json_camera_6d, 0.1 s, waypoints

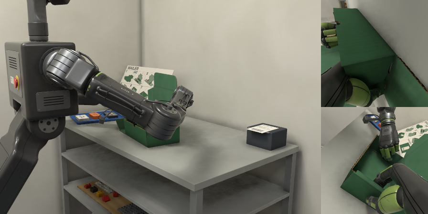R 5 116 1396, -6 95 31, -50 -30 81, 4, tips 16 35 125, 23 54 124, 6 54 124, -10 44 57, -22 42 51. L -70 93 1603, 66 48 58, -52 -25 81, 0, tips 12 -39 123, 20 -51 124, 5 -50 124, -10 -42 56, -22 -42 51. Base. Camera 442, 0 -98 -20
{"right": {"position": [0.005, 0.116, 1.396], "rotation": [-0.862, 0.106, -0.495, -0.503, -0.296, 0.812], "gripper": 0.004, "thumb": [0.016, 0.035, 0.125], "index": [0.023, 0.054, 0.124], "middle": [0.006, 0.054, 0.124], "ring": [-0.010, 0.044, 0.057], "little": [-0.022, 0.042, 0.051]}, "left": {"position": [-0.070, 0.093, 1.603], "rotation": [-0.536, 0.840, -0.082, -0.523, -0.254, 0.814], "gripper": 0.000, "thumb": [0.012, -0.039, 0.123], "index": [0.020, -0.051, 0.124], "middle": [0.005, -0.050, 0.124], "ring": [-0.010, -0.042, 0.056], "little": [-0.022, -0.042, 0.051]}, "base": [0.000, 0.000, 0.000]}

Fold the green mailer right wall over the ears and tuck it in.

{"right": {"position": [0.005, 0.127, 1.397], "rotation": [-0.866, 0.090, -0.493, -0.495, -0.302, 0.815], "gripper": 0.000, "thumb": [0.018, 0.059, 0.116], "index": [0.021, 0.046, 0.121], "middle": [0.005, 0.047, 0.121], "ring": [-0.010, 0.043, 0.056], "little": [-0.022, 0.042, 0.051]}, "left": {"position": [-0.072, 0.108, 1.608], "rotation": [-0.542, 0.837, -0.080, -0.522, -0.260, 0.812], "gripper": 0.000, "thumb": [0.019, -0.069, 0.109], "index": [0.020, -0.039, 0.118], "middle": [0.005, -0.036, 0.116], "ring": [-0.011, -0.042, 0.056], "little": [-0.021, -0.042, 0.051]}, "base": [0.000, 0.000, 0.000]}
